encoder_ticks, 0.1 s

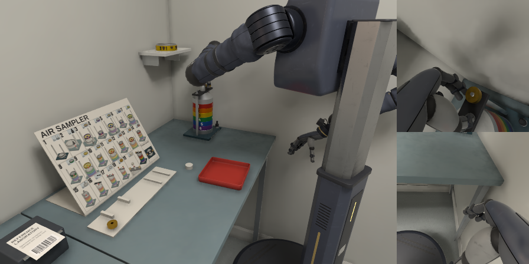R joints -57 25 -7 115 25 -18 15, 150 -201 -13, -7 37 -93, 100 -3 -8, 96, tips 15 -12 123, 21 106 124, 4 106 125, -13 107 122, -28 104 102. L joints 60 5 -60 73 26 -78 47, 650 -31 255, 0 0 -100, -99 14 0, 32, tips 15 -24 124, 24 -71 126, 6 -70 125, -10 -40 66, -21 -39 59. Torso joints 845. Camera -404 827 572, 73 -56 -40, -61 -79 -1
1399,2330,1974,3353,2337,1843,2219,96,15,-12,123,21,106,124,4,106,125,-13,107,122,-28,104,102,2736,2109,1361,2878,2348,1164,2584,32,15,-24,124,24,-71,126,6,-70,125,-10,-40,66,-21,-39,59,845

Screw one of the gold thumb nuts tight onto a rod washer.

1398,2334,1974,3352,2340,1847,2219,96,15,-12,123,21,106,124,4,106,125,-13,107,122,-28,104,102,2750,2066,1340,2842,2342,1164,2606,30,14,-24,124,24,-70,125,6,-70,125,-10,-40,66,-21,-39,59,845
